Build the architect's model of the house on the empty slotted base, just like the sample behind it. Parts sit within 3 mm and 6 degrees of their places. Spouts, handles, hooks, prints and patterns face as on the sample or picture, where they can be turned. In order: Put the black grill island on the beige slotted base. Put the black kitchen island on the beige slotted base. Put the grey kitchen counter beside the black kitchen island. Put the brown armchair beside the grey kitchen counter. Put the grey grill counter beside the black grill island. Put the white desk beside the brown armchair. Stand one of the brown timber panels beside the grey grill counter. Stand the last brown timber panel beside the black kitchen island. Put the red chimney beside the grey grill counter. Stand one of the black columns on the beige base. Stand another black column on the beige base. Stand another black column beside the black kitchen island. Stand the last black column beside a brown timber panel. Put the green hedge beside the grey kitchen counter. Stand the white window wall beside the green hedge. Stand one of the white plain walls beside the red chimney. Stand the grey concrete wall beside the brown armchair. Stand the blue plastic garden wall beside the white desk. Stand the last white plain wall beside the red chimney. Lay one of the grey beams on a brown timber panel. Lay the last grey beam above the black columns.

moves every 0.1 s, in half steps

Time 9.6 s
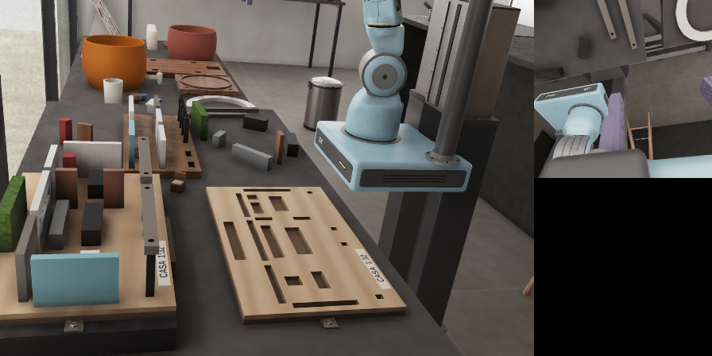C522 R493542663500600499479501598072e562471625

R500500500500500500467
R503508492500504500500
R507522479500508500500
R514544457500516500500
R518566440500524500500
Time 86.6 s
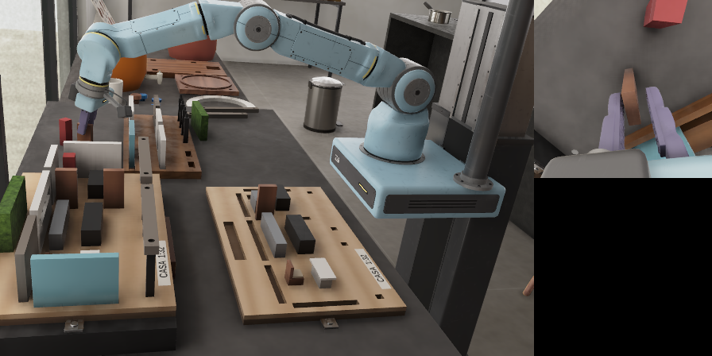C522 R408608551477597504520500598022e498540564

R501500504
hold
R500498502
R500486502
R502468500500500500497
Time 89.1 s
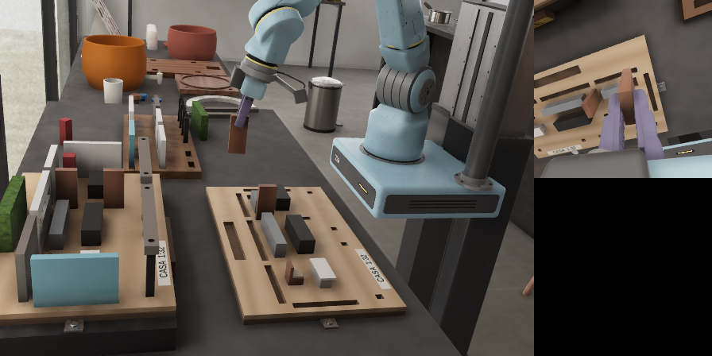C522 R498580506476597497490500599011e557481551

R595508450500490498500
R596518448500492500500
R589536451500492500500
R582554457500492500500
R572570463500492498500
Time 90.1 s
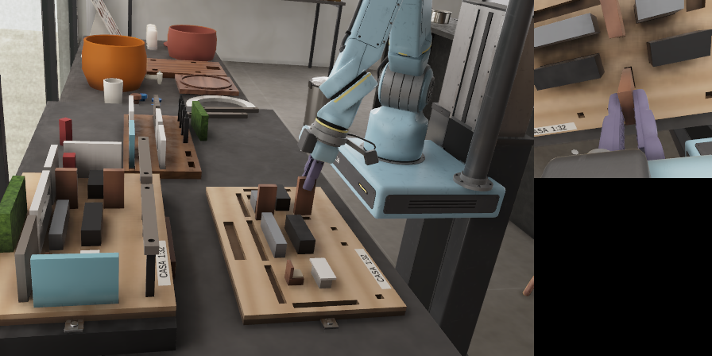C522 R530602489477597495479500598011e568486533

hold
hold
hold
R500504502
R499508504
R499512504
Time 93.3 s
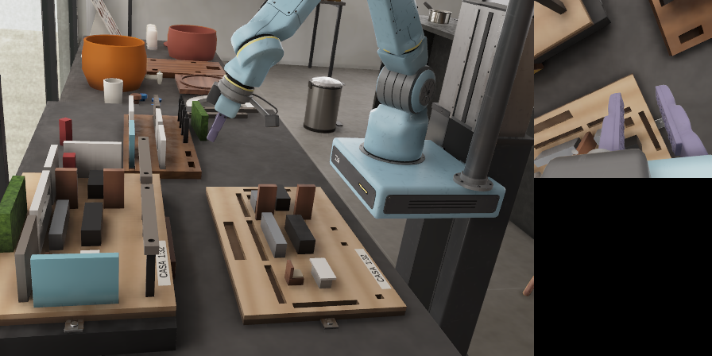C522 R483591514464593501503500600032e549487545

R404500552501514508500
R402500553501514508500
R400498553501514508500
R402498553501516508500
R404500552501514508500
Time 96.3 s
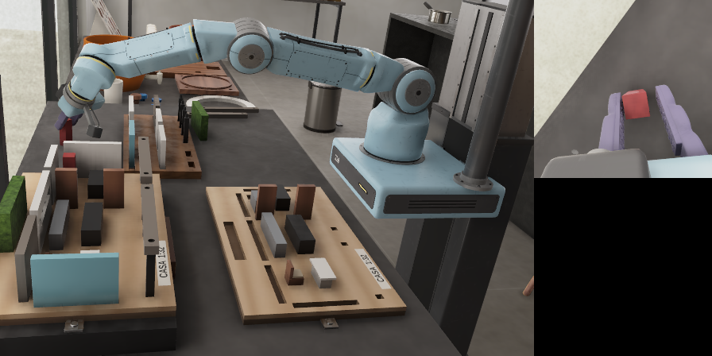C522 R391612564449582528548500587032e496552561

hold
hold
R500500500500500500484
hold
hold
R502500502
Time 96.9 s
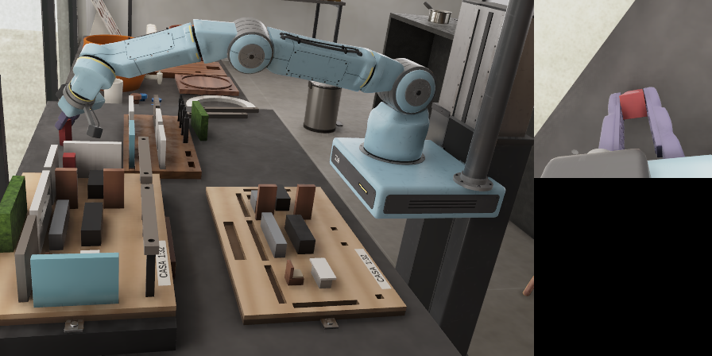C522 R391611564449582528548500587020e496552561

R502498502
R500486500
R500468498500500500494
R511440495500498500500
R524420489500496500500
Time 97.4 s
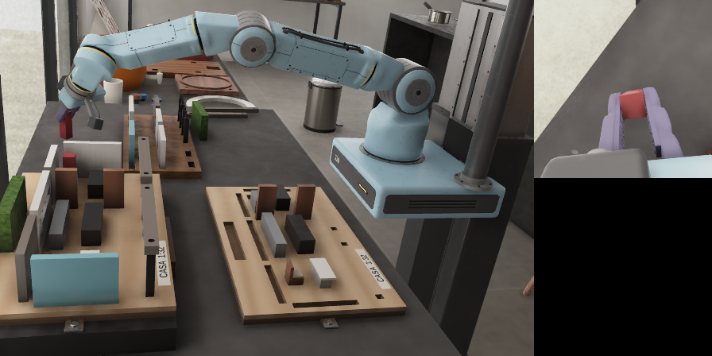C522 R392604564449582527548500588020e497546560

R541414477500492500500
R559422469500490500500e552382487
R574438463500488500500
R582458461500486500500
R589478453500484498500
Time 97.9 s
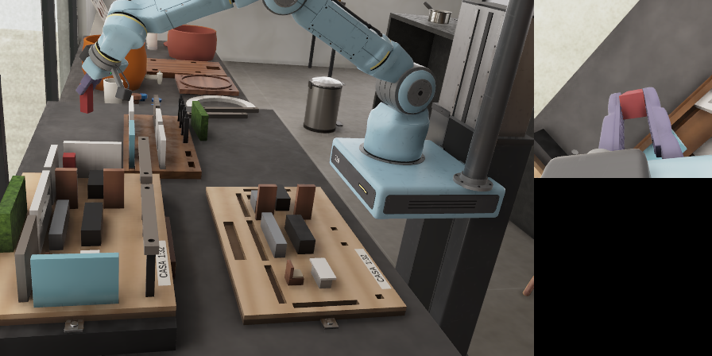C522 R409586555446581522538501592020e512516556

R595492452500482498500
R595500452500482500500
R597500450500484500500
R595500450500484498500
R597502450502482498500
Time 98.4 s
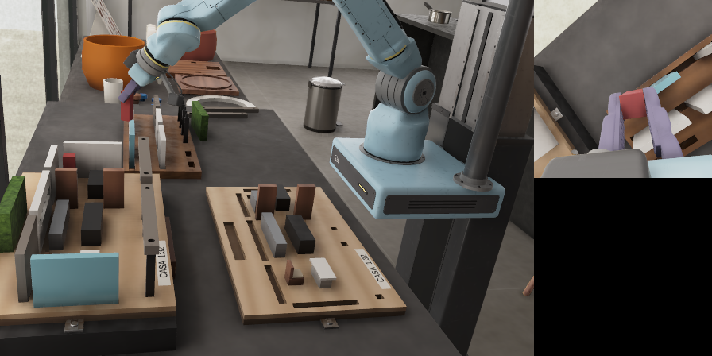C522 R435585542443581513523501597020e531498549

R597502450502482500500
R595502450500484500500
R595500450500484498500
R598500449500482498500
R595500450500482500500
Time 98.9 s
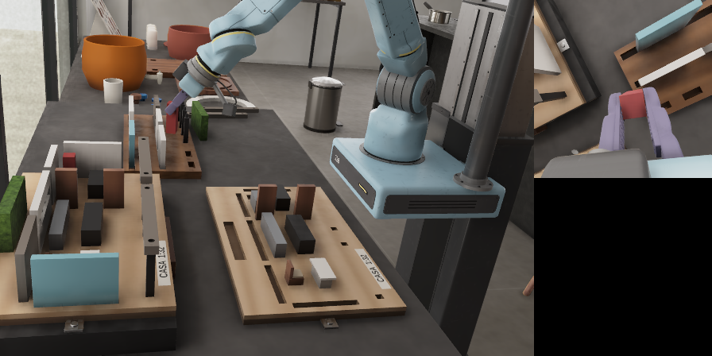C522 R459585530442581505508500600020e550489541

R597500450500482500500
R597506450500482500500
R595514450500484500500
R591532452500484498500
R585550455500484498500
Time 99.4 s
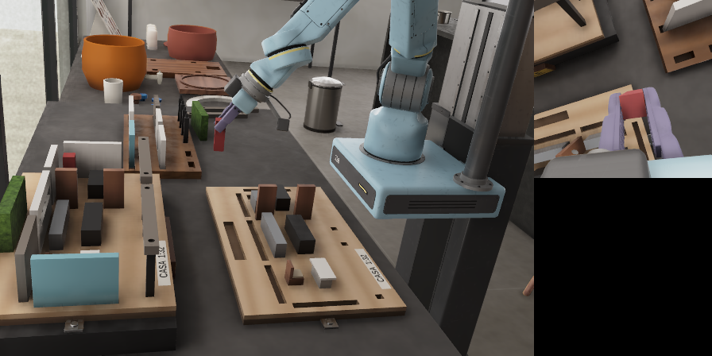C522 R488588515442581494490500600020e570486532

R576564460500486500500
R570570463500488500500
R554558473500490500500
R537542483500492500500
R519522490
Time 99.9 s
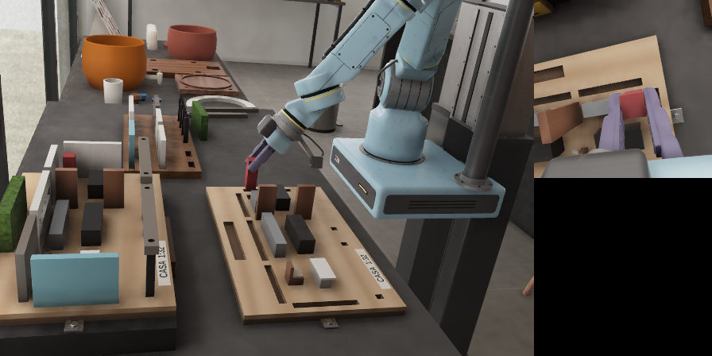C522 R504604507443581488480500598020e582497515

hold
hold
hold
hold
R500504500
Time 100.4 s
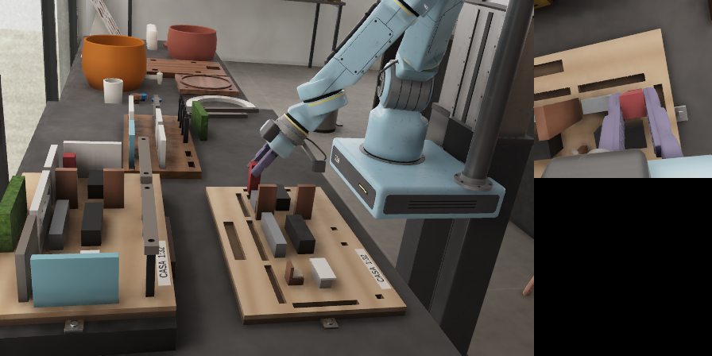C522 R505605507443581488479500598020e583497514

R500510500498500500500
R500512500e500512486
R500512500
R500510498
R500512500
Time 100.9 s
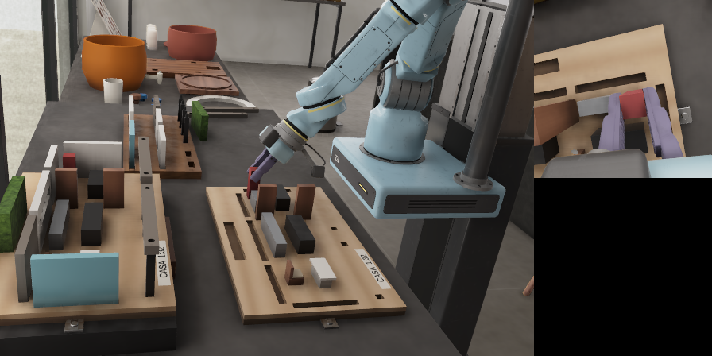C522 R505608507443581487479501598020e582500511

R500512500
R500508500
hold
R500500500
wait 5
R501500496500500500510
R501500496500500500509
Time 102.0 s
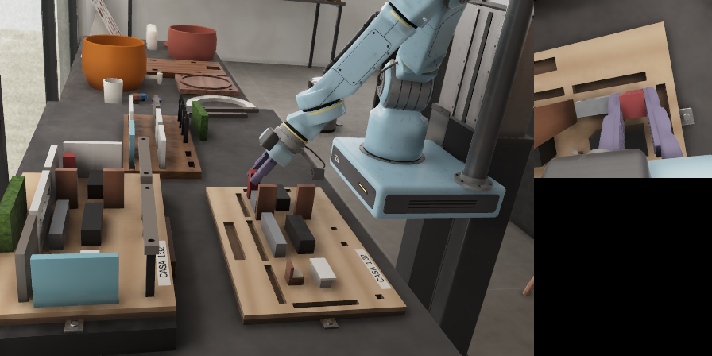C522 R505609507443581487479501598020e582502510

R501500496
R500498498
R500490500
R500478500
R500456500
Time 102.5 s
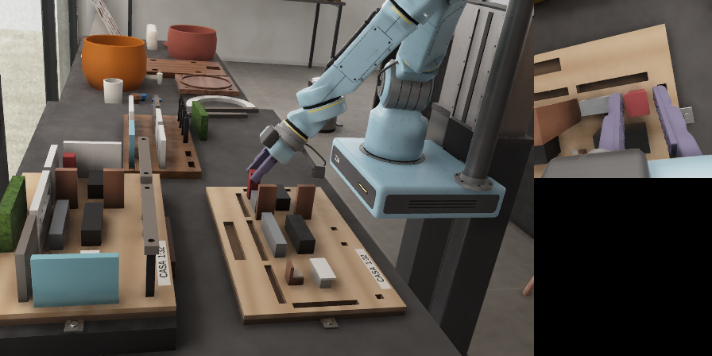C522 R505607506443581487479501598029e583500512

R500434500
R500418500
R500414500
R500416500
R500426500
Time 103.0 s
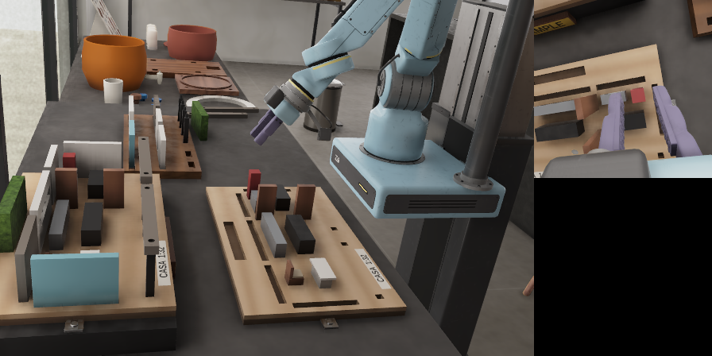C522 R505586506443581487479501598029e585483532

R500450500
R500470500
R500488500
R498496498
hold
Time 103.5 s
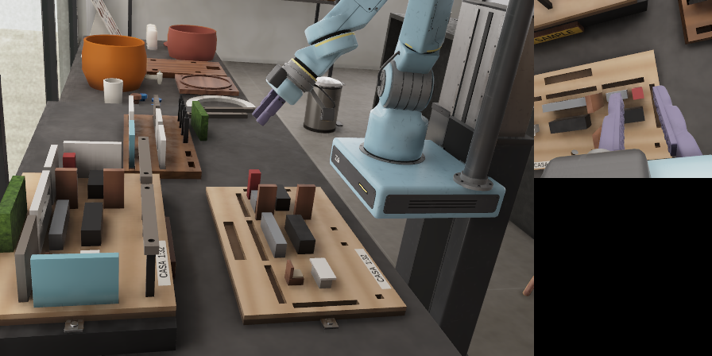C522 R505578506443581487479501598029e586479539

R500500500
R499500504
R492504517504502497500
R481508536509506493500
R470510557513508492500
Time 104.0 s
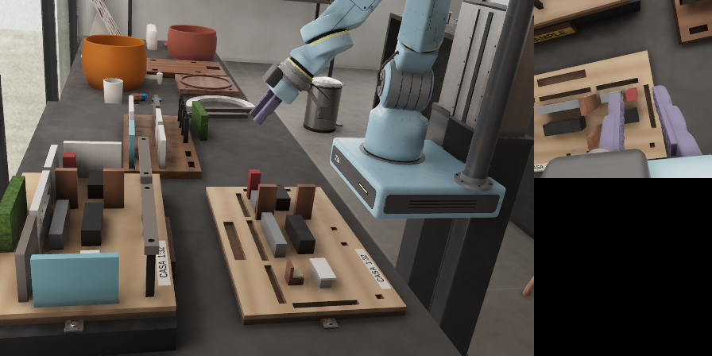C522 R503579510445583491481498598029e583479541

R468512572516508488500
R469512585517508482500
R473508593517508478500
R480506602516508474500e453492546
R486504601512506469500e460494545
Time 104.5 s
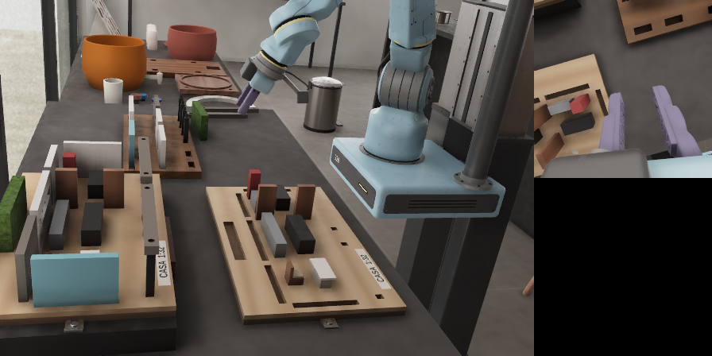C522 R496581533460591507487486598029e569477551

R492502594506504469500
R499502585502502470500
R508504578498498471500
R510504574494496471500
R511498570490496472500
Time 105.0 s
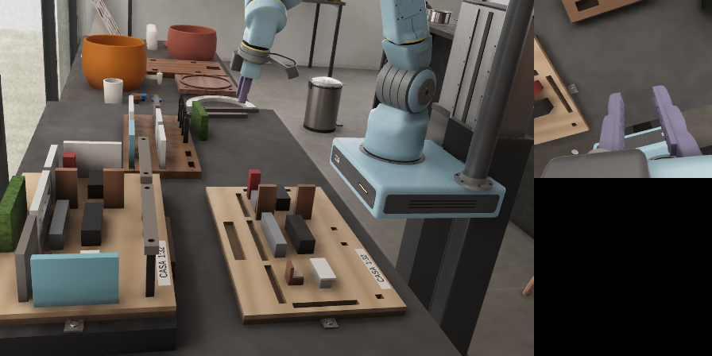C522 R496582556487599508484490598029e561476564

R513490554489496478500
R510490534490496487500
R506492519493498491500
R503496508
hold
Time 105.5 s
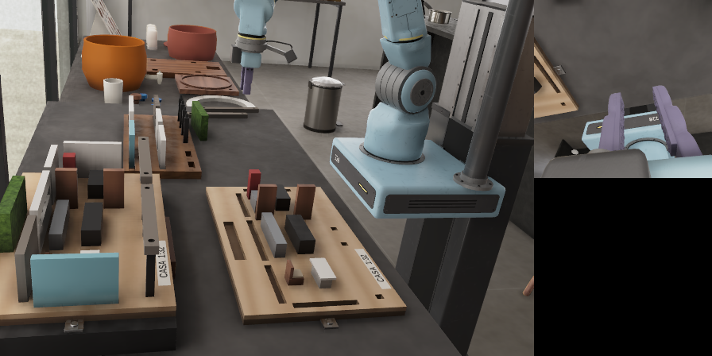C522 R498580564500600500481500598029e559475571

R500500502500500500500
R500502502
hold
R498500500500500500494
R487500504
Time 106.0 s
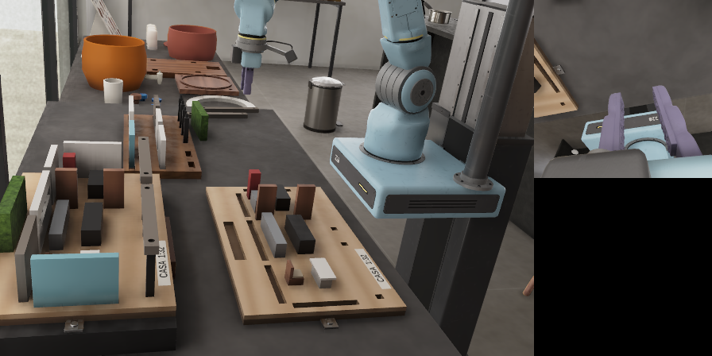C522 R498580565500600500481500598027e559475571

R473500508
R447500517
R424504524500498500500
R411516529
R411532529
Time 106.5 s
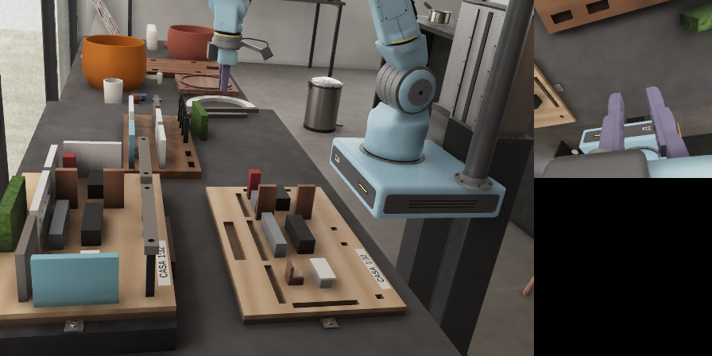C522 R482581570500600500480500598023e547480571

R416550527500498500500
R426560524
R445554519
R464536511
R483518506500500500500
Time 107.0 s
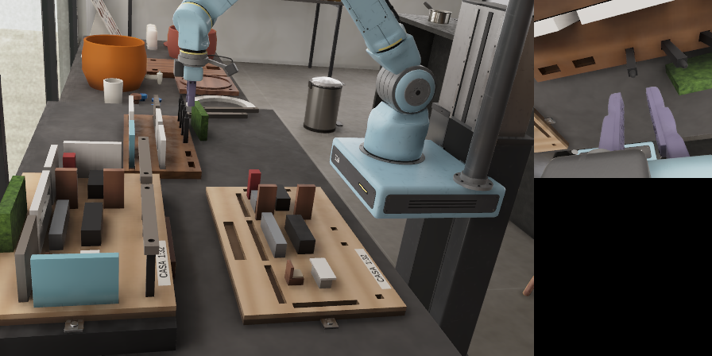C522 R465594575501600500479501598023e529492571

hold
hold
hold
R498514500
R498530500
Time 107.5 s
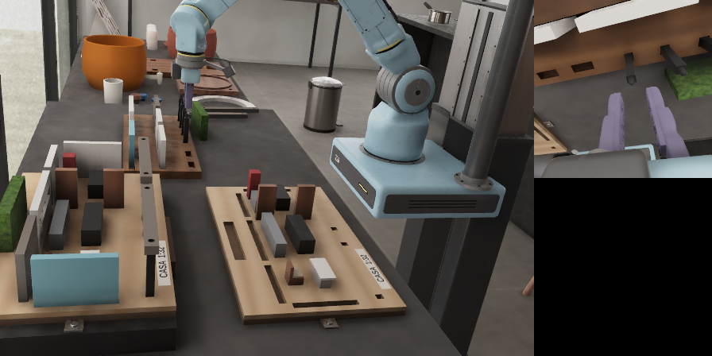C522 R464596575501600500479501598023e527494571

R498552502
R497566504
R497558504
R500538502
R500518500
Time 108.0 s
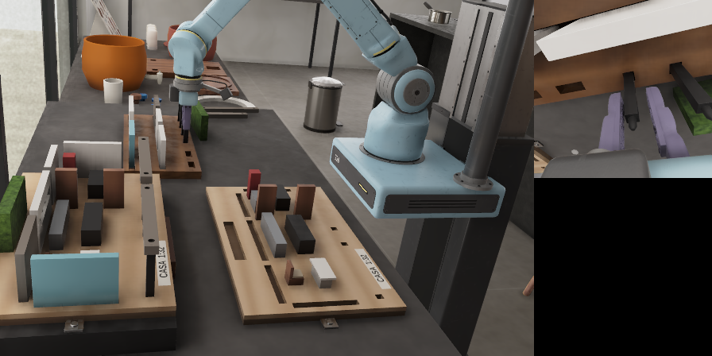C522 R464609576501600500479501598023e520500571

hold
hold
hold
hold
R500500502500500500486
R499500504
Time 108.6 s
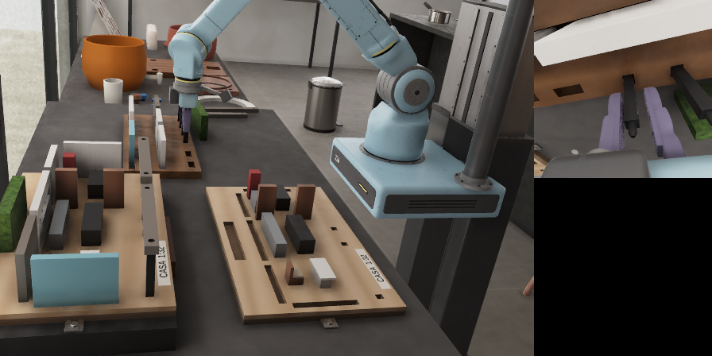C522 R464610576501600500479501598017e520501571

hold
R500498500
R500488500500500500497
R502472498500500500497
R509454493500500500497
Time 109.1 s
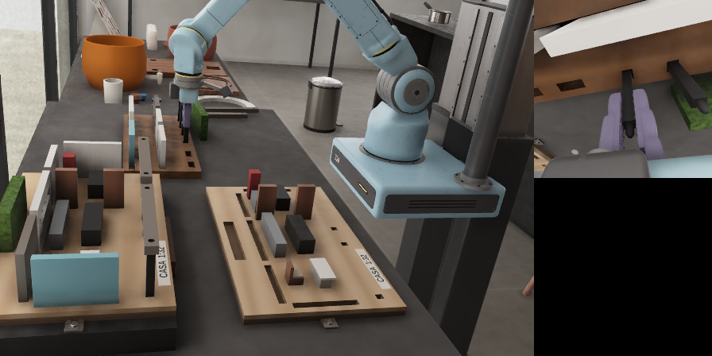C522 R464607576501600500479501598011e521499572

R520446485500500500497
R540460469
R558480455
R570492445
R579496438e551470464
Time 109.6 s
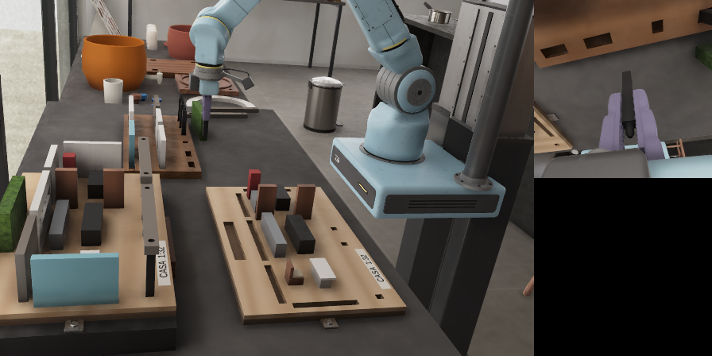C522 R478598565501600500479500598011e533490567

R581500436
R583502434
R581500438
R581500438
R581500436
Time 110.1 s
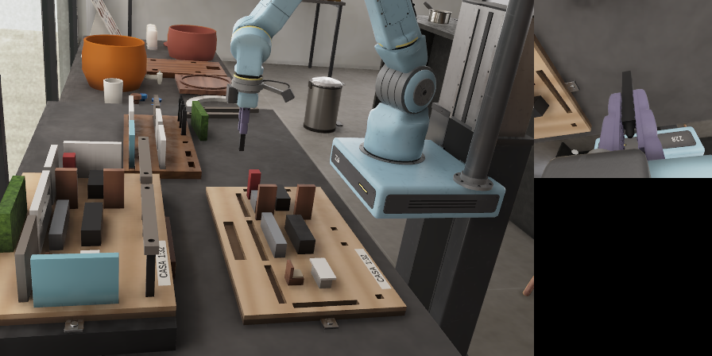C522 R501599548501600500479500598011e547483559

R581500436
R579500436
R581500436
R581500436
R581502438
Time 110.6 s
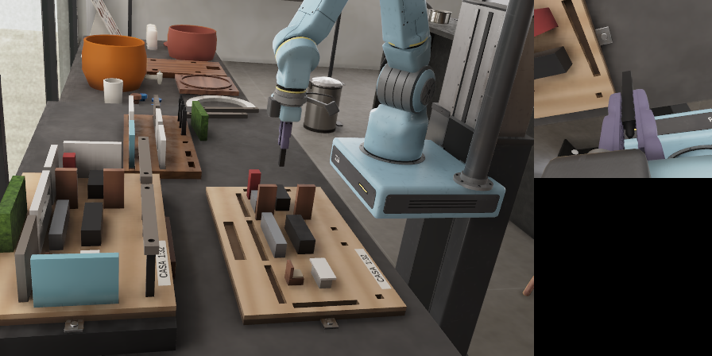C522 R523599531501600500479500598011e561479552

R574512441
R570524445
R552530459
R529528476
R513516490
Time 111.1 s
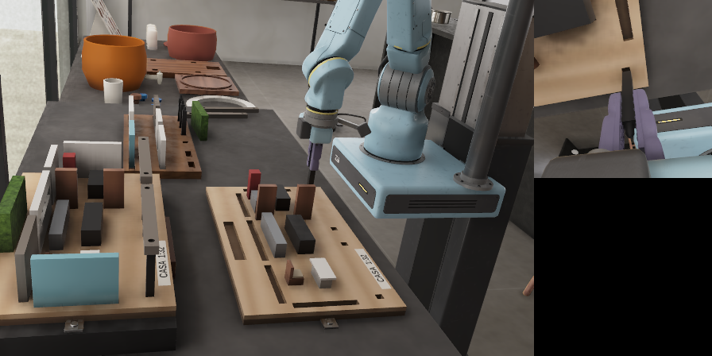C522 R537605520501600501479500598011e566481543

R504506497
hold
hold
hold
hold
R500502502
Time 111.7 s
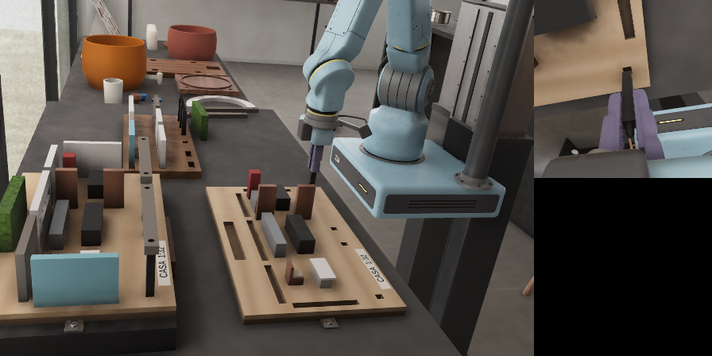C522 R537605520501600500479500598011e566481543

R500506502498500500500
R500510502
R500512502
R500512502
R500510500
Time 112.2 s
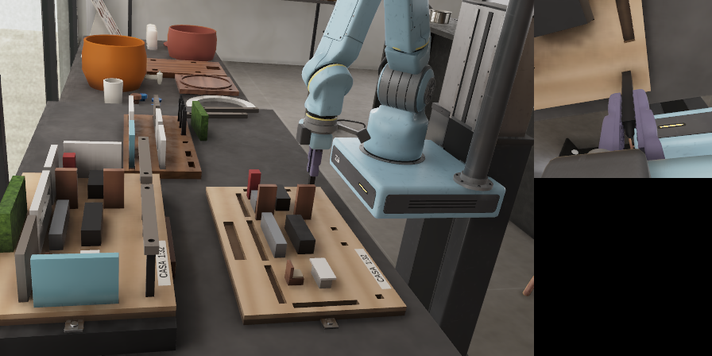C522 R537608521501600499479501598011e563482542

R500510500
R500508500
hold
hold
R500500498500500500512
hold
